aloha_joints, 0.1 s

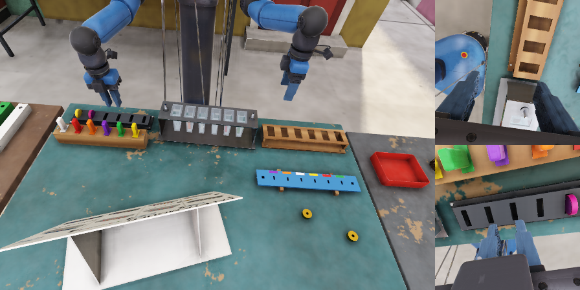R joints 10 -4 97 5 -94 -9, 405 -251 101, 0 9 -100, -1 -100 -9, 23. L joints 23 -5 115 0 -110 -115, 373 343 195, 0 0 -100, 100 -3 0, 72. Torso joints 845. Base. Camera 1032 87 692, -62 4 -78, -3 100 8
[0.408, -0.082, 2.001, -0.003, -1.916, -2.011, 0.77, 0.169, -0.070, 1.691, 0.089, -1.639, -0.157, 0.25, 0.845, 0.000, 0.000, 0.000]

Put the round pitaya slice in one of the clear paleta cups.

[0.408, -0.082, 2.001, -0.004, -1.916, -2.011, 0.77, 0.302, -0.047, 1.626, 0.070, -1.599, -0.302, 0.25, 0.845, 0.000, 0.000, 0.000]
